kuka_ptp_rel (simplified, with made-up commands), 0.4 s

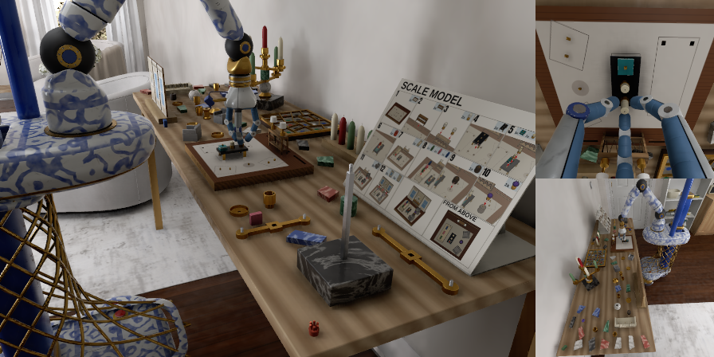R joints -2 35 3 116 -4 30 -53, 472 35 838, 0 0 -100, 49 87 0, 19, tips 0 -18 147, 15 9 147, -15 9 147. Torso joints 538. Base. Camera 78 -1082 1231, 36 84 -40, 92 -39 0

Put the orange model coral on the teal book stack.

PTP_REL {A1 0.67, A2 -2.58, A3 0.35, A4 0.15, A5 0.13, A6 2.44, A7 -0.50}
GRIP(25.9)
SET_thumb({thumb_x 0.0, thumb_y -2.9, thumb_z 0.0})
SET_index({index_x 3.2, index_y 1.8, index_z 0.0})
SET_middle({middle_x -3.3, middle_y 2.3, middle_z 0.0})
